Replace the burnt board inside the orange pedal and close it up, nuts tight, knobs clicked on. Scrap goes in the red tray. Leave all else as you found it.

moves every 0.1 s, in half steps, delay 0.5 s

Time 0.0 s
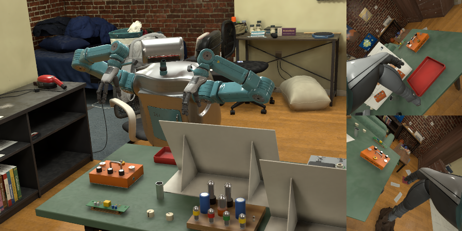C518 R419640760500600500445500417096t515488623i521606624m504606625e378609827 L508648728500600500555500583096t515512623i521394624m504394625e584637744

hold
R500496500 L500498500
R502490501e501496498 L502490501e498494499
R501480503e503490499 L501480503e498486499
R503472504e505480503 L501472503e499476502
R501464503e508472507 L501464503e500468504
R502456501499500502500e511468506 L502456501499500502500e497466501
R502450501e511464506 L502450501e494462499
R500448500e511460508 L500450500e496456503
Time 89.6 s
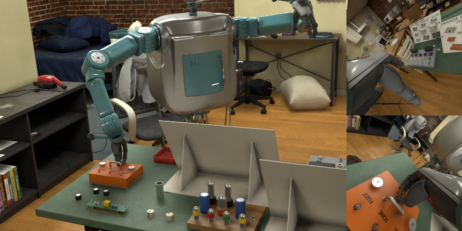C518 R433686686501600499505501600018t518530624i524563625m507564625e416591709 L626578740500600500459500591096t515512623i521394624m504394625e646574812

R501504503502500501500t500499500i500501500m500501500
R501498503502504501500t500499500m500501500
R501492503500510500500t500498500i500502500m500502500
R499486502500522500500t499498500i500503500m500503500
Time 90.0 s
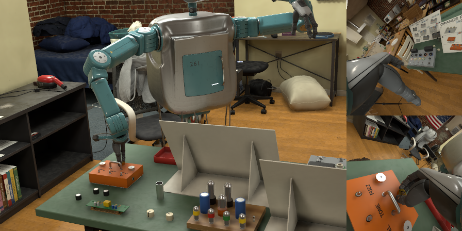C518 R433686686500600500499500600018t518531624i524563625m507564625e416591708 L626578740500600500459500591096t515512623i521394624m504394625e646574812

R499482502500534500500t499498500m500503500
R497488501500558500500
R497496501500584500500t499498500i500502500m500502500
R498500499500598500500t498498500i500502500
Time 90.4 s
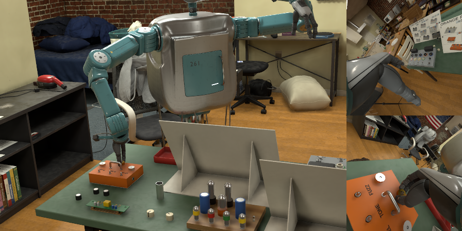C518 R434686686500600500502500600022t519528624i524564625m507565625e416591709 L626578740500600500459500591096t515512623i521394624m504394625e646574812

R497500501500602500500i500502500
R499498502501602498500t498499500
R499498502501602498500
R499500502500602500500
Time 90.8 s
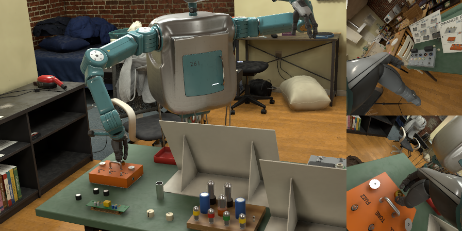C518 R434683687500600500536500593027t518526624i524567625m507568625e410590714 L626578740500600500459500591096t515512623i521394624m504394625e646574812

R499500502498602499500i500501500
R502500501498602499500
R501500503498598499500e471478557
R501498503498570499500
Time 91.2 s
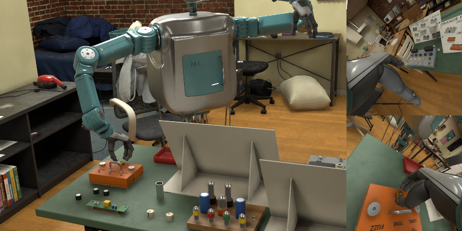C518 R433683687500600500590500544030t516525624i524569625m507569625e400588725 L626578740500600500459500591096t515512623i521394624m504394625e646574812

R502498501498536499500
R502500501500516500500
R500500500500510500500
R500500500500508500500
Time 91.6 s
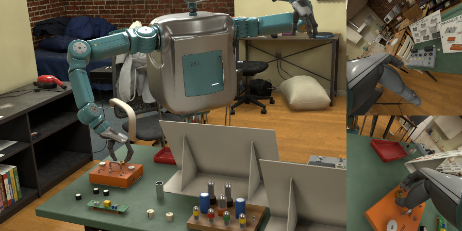C518 R433683687500600501595501470030t515524624i524570625m507569625e392582737 L626578740500600500459500591096t515512623i521394624m504394625e646574812

R500500500500508500500
R500500500500510500500
R502500501500510500500
R502500501500510500500
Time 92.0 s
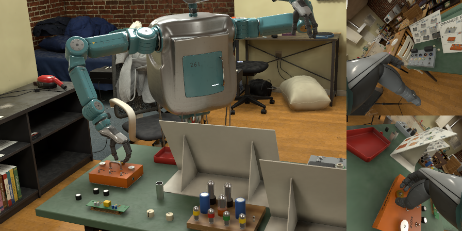C518 R433683687500600500584500445030t515524624i524570625m507569625e391581740 L626578740500600500459500591096t515512623i521394624m504394625e646574811

R500500500500510500500
R500500500500510500500
R500500500500510500500
R500500500500510500500
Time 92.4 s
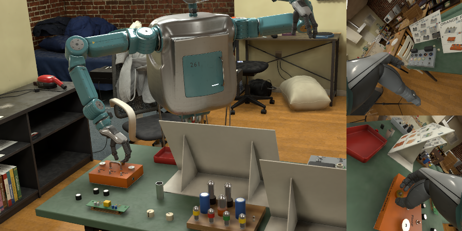C518 R433683687500600500580500439030t515524624i524570625m507569625e391581740 L626578740500600500459500591096t515512623i521394624m504394625e646574811

R500500500500510500500
R500500500500510500500
R500500500500510500500
R500500500500510500500
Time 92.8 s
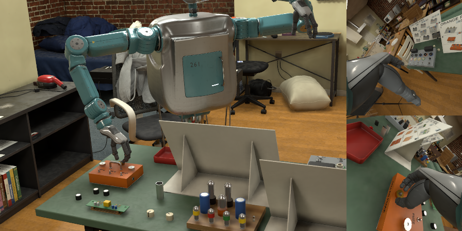C518 R433683687500600500575500434030t515524624i524570625m507569625e391580740 L626578740500600500459500591096t515512623i521394624m504394625e646574811

R498500499500510500500
R498500499500510500500
R503500499500512500500
R504506500500518500500e514484469 Le502500501
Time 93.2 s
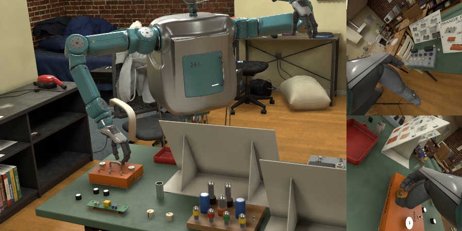C518 R433683687500600500570500428030t515524624i524570625m507569625e391579740 L626578740500600500459500591096t515512623i521394624m504394625e646574811

R502512501500524500500
R502518501500526500500
R501518503500520500500
R500514500500514500500
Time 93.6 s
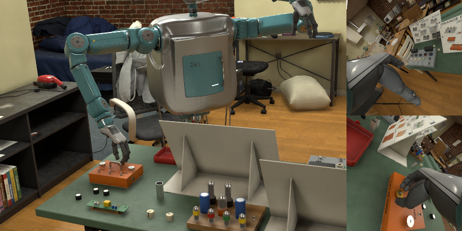C518 R433683687500600500564500423030t515524624i524570625m507569625e392577738 L626578740500600500459500591096t515512623i521394624m504394625e646574811

hold
hold
hold
hold
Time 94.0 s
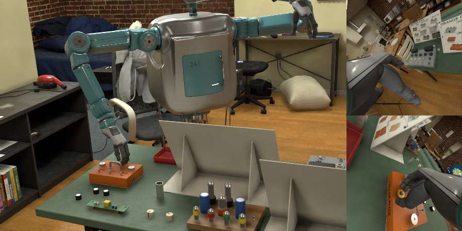C518 R434685687500600500552500415030t515524624i524570625m507569625e394576734 L626578740500600500459500591096t515512623i521394624m504394625e646574812

Rt500500501
Re496508507 Le502500501
hold
Rt500499500e494510511 Le500498500
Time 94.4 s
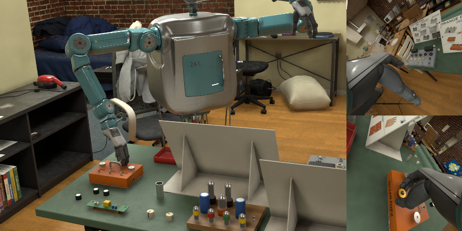C518 R434686687500600500546500411031t515524624i524570625m507569625e394577733 L626578740500600500459500591096t515512623i521394624m504394625e646574812

hold
Rt500498500
Re497508505
R501506503
hold
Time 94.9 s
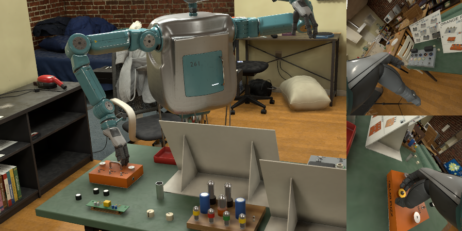C518 R434686687500600500546500411030t515525625i524570625m507569625e393578735 L626578740500600500459500591096t515512623i521394624m504394625e646574812

hold
hold
R499506502500498500500t500499500
R500506500500496500500t500504500i500495500m500496500
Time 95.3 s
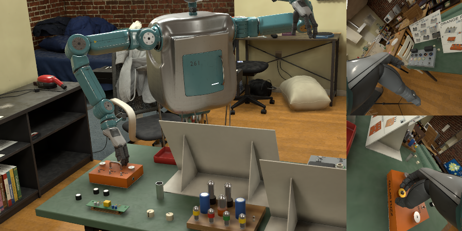C518 R434686687500600500546500411030t515524624i524570625m507569625e393579736 L626578740500600500459500591096t515512623i521394624m504394625e646574811

Ri500491500
R502506501500496500500i500497500m500496500
R500506500500494500500t500505500i500501500m500501500
R499506502500490500500t500505500
